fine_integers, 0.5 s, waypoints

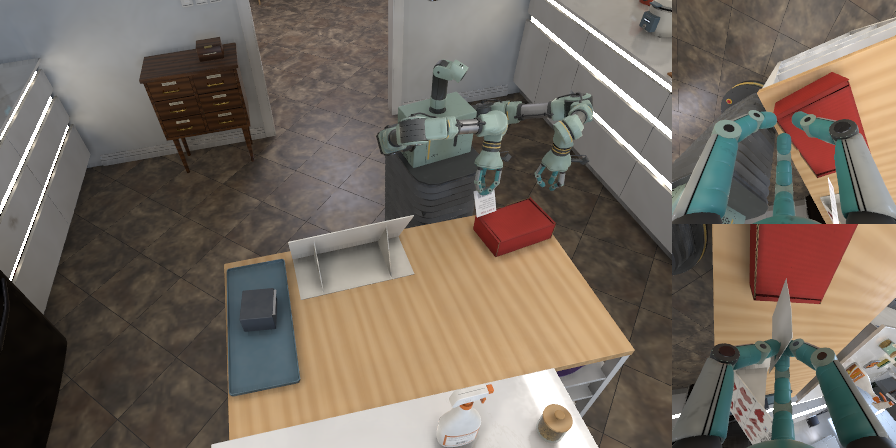R 459 -33 212, 36 -24 -90, 87 -28 42, 0, tips 0 -14 143, 4 -2 145, -6 1 145. L 482 226 174, -1 0 -100, 100 1 -1, 22, tips 0 19 147, 16 -9 147, -16 -9 146. Base. Camera 1484 -850 1370, -67 17 -72, 32 94 -8
45891,-3345,21164,22138,15765,2238,20,0,-1357,14312,430,-205,14469,-592,74,14535,48182,22634,17391,-22114,-22255,161,2158,0,1924,14677,1603,-921,14654,-1620,-922,14643,0,0,0

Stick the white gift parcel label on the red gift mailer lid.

53597,5784,20492,19775,15108,3344,567,0,-872,14095,-1113,-608,13543,953,-582,13565,56838,20278,16592,-22156,-22293,-44,2204,0,1914,14675,1664,-992,14636,-1661,-980,14626,-7,-5,2
